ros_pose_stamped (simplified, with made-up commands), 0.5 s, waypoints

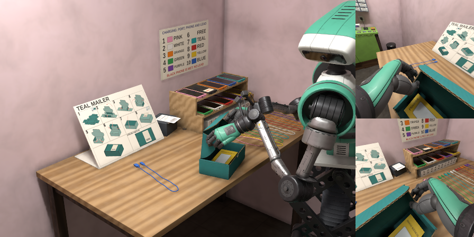R 473 -93 158, 61 29 -74, 46 -89 3, 7, tips 15 36 124, 25 59 126, 6 57 125, -10 43 56, -22 42 51. L 481 96 156, 57 -33 -75, -54 -84 -5, 2, tips 17 -41 123, 23 -62 126, 5 -54 124, -10 -40 60, -21 -40 55. Base. Camera -33 1623 921, 37 -85 -38, -92 -39 -2
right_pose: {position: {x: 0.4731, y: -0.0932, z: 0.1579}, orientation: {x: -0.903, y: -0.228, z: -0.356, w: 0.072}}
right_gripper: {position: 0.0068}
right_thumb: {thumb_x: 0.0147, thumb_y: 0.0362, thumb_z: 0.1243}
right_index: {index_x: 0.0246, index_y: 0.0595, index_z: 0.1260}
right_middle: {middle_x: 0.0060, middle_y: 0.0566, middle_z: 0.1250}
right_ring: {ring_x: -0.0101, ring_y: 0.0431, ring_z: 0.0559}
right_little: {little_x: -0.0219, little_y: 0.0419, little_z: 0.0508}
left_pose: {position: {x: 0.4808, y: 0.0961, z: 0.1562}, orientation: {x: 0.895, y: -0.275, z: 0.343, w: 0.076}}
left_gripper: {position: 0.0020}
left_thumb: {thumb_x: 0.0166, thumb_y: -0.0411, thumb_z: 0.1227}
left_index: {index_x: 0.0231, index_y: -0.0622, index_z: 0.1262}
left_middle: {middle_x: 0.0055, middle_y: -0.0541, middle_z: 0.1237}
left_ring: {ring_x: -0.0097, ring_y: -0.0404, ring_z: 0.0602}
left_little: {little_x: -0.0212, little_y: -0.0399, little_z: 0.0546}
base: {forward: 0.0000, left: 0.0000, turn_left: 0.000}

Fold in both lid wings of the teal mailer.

right_pose: {position: {x: 0.4435, y: -0.0867, z: 0.1275}, orientation: {x: -0.853, y: -0.249, z: -0.457, w: 0.049}}
right_gripper: {position: 0.0000}
right_thumb: {thumb_x: 0.0125, thumb_y: 0.0423, thumb_z: 0.1223}
right_index: {index_x: 0.0210, index_y: 0.0420, index_z: 0.1196}
right_middle: {middle_x: 0.0061, middle_y: 0.0560, middle_z: 0.1248}
right_ring: {ring_x: -0.0102, ring_y: 0.0433, ring_z: 0.0558}
right_little: {little_x: -0.0213, little_y: 0.0414, little_z: 0.0512}
left_pose: {position: {x: 0.4478, y: 0.0922, z: 0.1286}, orientation: {x: 0.846, y: -0.283, z: 0.448, w: 0.055}}
left_gripper: {position: 0.0000}
left_thumb: {thumb_x: 0.0146, thumb_y: -0.0462, thumb_z: 0.1210}
left_index: {index_x: 0.0220, index_y: -0.0506, index_z: 0.1228}
left_middle: {middle_x: 0.0054, middle_y: -0.0509, middle_z: 0.1227}
left_ring: {ring_x: -0.0102, ring_y: -0.0418, ring_z: 0.0565}
left_little: {little_x: -0.0213, little_y: -0.0409, little_z: 0.0518}
base: {forward: -0.0001, left: 0.0001, turn_left: 0.000}
